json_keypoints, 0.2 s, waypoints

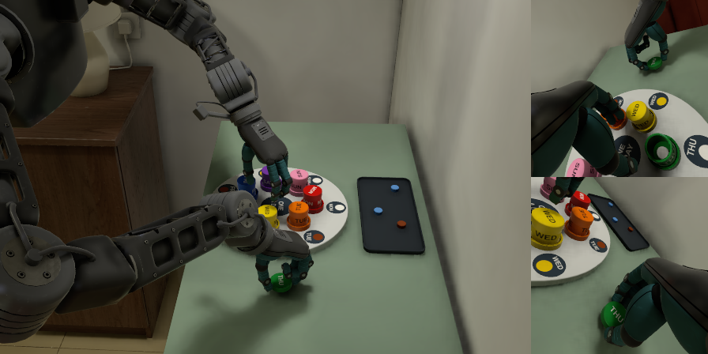R 462 -169 28, -1 -1 -100, 86 51 -1, 34, tips 15 19 125, 24 69 126, 7 68 125, -10 40 64. L 415 40 82, 0 -1 -100, -76 65 -1, 60, tips 15 -9 124, 24 -84 126, 6 -84 126, -10 -40 66. Base. Camera 493 -952 799, -6 82 -57, 100 7 -1
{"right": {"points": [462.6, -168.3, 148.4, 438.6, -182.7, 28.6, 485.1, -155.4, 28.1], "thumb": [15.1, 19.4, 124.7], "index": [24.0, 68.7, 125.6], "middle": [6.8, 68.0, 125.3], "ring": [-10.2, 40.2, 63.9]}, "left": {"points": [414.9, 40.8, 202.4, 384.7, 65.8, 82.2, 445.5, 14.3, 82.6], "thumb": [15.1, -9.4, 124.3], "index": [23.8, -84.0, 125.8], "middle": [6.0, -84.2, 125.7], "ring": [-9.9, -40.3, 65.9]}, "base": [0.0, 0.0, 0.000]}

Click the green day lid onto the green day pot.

{"right": {"points": [462.8, -168.4, 166.4, 445.1, -178.8, 46.5, 478.6, -159.2, 46.2], "thumb": [15.1, 25.4, 123.7], "index": [23.8, 66.5, 125.0], "middle": [6.7, 64.3, 124.1], "ring": [-10.2, 41.2, 60.9]}, "left": {"points": [414.7, 40.8, 202.2, 384.4, 65.9, 82.0, 445.2, 14.3, 82.3], "thumb": [15.0, -10.2, 124.2], "index": [23.8, -84.3, 125.8], "middle": [5.9, -84.4, 125.7], "ring": [-9.9, -39.9, 65.7]}, "base": [-0.1, 0.0, 0.000]}
